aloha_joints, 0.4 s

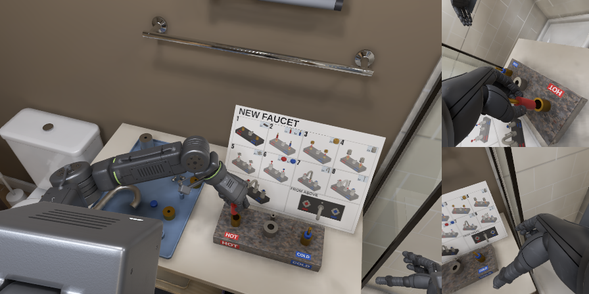R joints 10 76 -1 123 79 -54 76, 488 -277 261, 16 74 -65, 92 -36 -18, 81, tips 13 -10 103, 18 89 104, 3 90 105, -11 90 102, -24 88 86. L joints 53 43 -55 106 79 -67 -42, 508 100 136, 24 1 -97, -4 100 0, 12, tips 13 -25 104, 20 -50 105, 5 -50 105, -8 -35 48, -18 -34 43. Torso joints 761. Base. Camera 69 -142 885, 58 38 -72, 56 -83 1
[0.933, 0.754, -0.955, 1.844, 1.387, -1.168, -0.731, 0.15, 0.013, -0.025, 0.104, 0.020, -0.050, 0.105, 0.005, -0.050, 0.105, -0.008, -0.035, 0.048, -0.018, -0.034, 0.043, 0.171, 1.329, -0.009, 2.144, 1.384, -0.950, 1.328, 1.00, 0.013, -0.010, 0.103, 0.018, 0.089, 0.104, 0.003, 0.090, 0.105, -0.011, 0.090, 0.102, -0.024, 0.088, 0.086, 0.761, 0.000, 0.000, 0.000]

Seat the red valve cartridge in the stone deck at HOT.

[0.914, 0.727, -0.971, 1.812, 1.356, -1.136, -0.747, 0.00, 0.015, -0.043, 0.098, 0.018, -0.041, 0.101, 0.005, -0.042, 0.101, -0.008, -0.035, 0.048, -0.018, -0.034, 0.043, 0.169, 1.329, -0.008, 2.143, 1.386, -0.949, 1.326, 1.00, 0.013, -0.010, 0.103, 0.018, 0.089, 0.104, 0.003, 0.090, 0.105, -0.011, 0.090, 0.102, -0.024, 0.088, 0.086, 0.761, 0.000, 0.000, 0.000]
